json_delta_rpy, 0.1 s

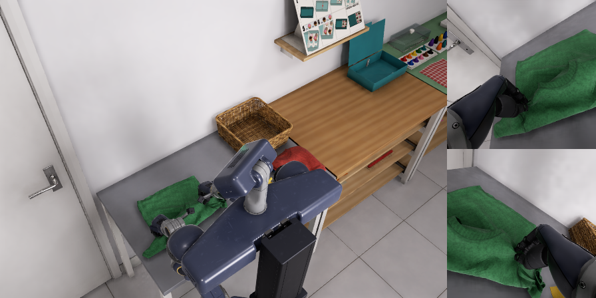R 466 -94 852, 8 10 -99, 100 -5 7, 0, tips 15 38 125, 23 51 126, 3 51 126, -13 47 122, -28 49 109. L 435 124 852, 9 -10 -99, -98 -17 -8, 0, tips 15 -39 126, 21 -52 126, 3 -51 126, -13 -47 122, -28 -49 109. Base. Camera -496 506 2389, 55 -41 -73, -60 -80 0

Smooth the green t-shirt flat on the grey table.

{"right": {"position": {"x": -0.3, "y": -0.2, "z": 1.5}}, "left": {"position": {"x": -0.4, "y": 0.5, "z": 1.7}, "rotation": {"roll": -0.3, "pitch": -0.3, "yaw": -0.4}}}
